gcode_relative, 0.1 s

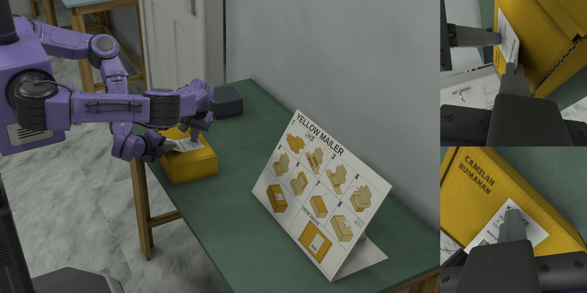R 558 -22 91, 2 31 -95, 73 -66 -20, 0. L 464 -38 96, 81 37 -45, -50 3 -87, 0. Base. Camera -39 -1449 1091, 36 75 -56, 90 -44 -1

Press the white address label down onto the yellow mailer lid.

T2 G91 G1 X0.9 Y-0.4 Z2.6 A0.0 B0.0 C0.0 S0.0
